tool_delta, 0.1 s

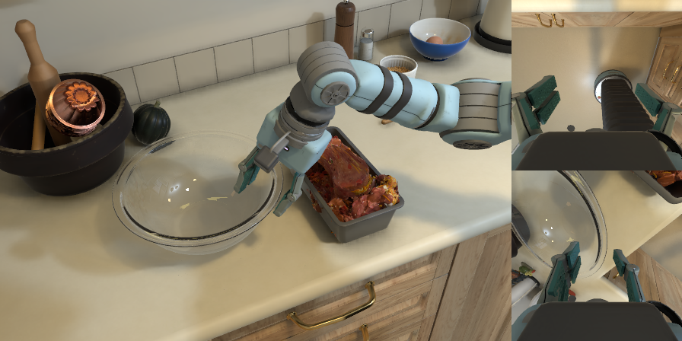R -19 537 562, -37 92 11, 75 36 -56, 56. L 161 541 -160, 0 100 0, -37 0 93, 120. Camera 1600, -4 66 75, 100 6 0

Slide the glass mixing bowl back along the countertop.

R501503459499497501504 L500500500500500500500
